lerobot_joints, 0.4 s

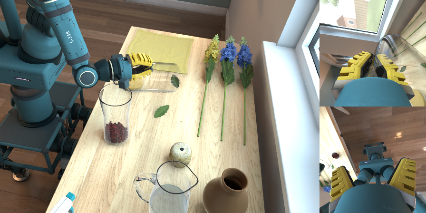R joints -36 16 3 83 -16 93 41, 429 -8 537, 0 0 -100, 0 -100 0, 87. L joints -13 29 -61 131 -97 76 72, 231 585 320, -50 87 -2, 1 -2 -100, 2. Torso joints 93. Camera 967 694 889, -70 -5 -71, -16 98 9
{"right_j1.pos": -36.4, "right_j2.pos": 16.2, "right_j3.pos": 3.3, "right_j4.pos": 83.5, "right_j5.pos": -16.2, "right_j6.pos": 93.4, "right_j7.pos": 40.6, "right_grip.pos": 100, "left_j1.pos": -12.6, "left_j2.pos": 28.6, "left_j3.pos": -61.4, "left_j4.pos": 131.4, "left_j5.pos": -97.0, "left_j6.pos": 75.5, "left_j7.pos": 72.3, "left_grip.pos": 2, "t1.pos": 93.4}

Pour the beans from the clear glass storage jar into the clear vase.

{"right_j1.pos": -36.4, "right_j2.pos": 16.1, "right_j3.pos": 3.3, "right_j4.pos": 83.5, "right_j5.pos": -16.2, "right_j6.pos": 93.4, "right_j7.pos": 40.6, "right_grip.pos": 100, "left_j1.pos": -9.6, "left_j2.pos": 19.7, "left_j3.pos": -60.4, "left_j4.pos": 125.8, "left_j5.pos": -92.0, "left_j6.pos": 64.1, "left_j7.pos": 59.2, "left_grip.pos": 0, "t1.pos": 93.5}
